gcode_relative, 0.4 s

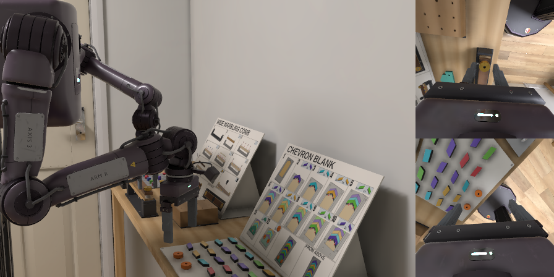R 361 -104 112, 0 0 -100, -57 -82 0, 110. L 309 359 104, 0 0 -100, -98 -19 0, 38. Base. Camera 229 -1284 531, 16 97 -17, 99 -17 -1

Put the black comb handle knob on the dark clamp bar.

T2 G91 G1 X15.7 Y34.6 Z21.4 A-0.1 B0.0 C15.7 S46.9
